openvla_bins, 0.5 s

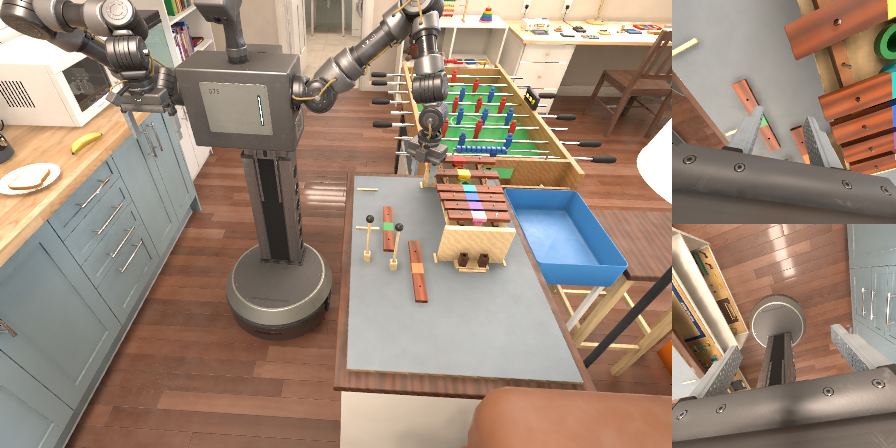R -486 -245 994, 0 74 67, -99 -8 9, 110. L 278 -153 1173, 1 74 67, 77 42 -48, 50. Base. Camera 866, 0 -74 -67

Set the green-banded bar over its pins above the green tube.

128 128 128 128 128 128 255 83 151 125 129 76 81 116 128 128 128
